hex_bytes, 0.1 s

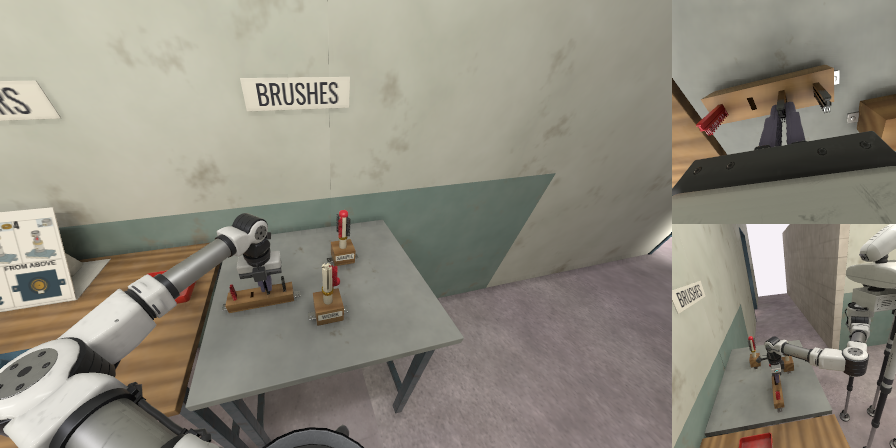R -213 555 441, -1 100 1, 98 1 22, 8. Base. Camera 629, 0 59 81, 100 0 0

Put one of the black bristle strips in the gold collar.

802805756800800800F03800800800
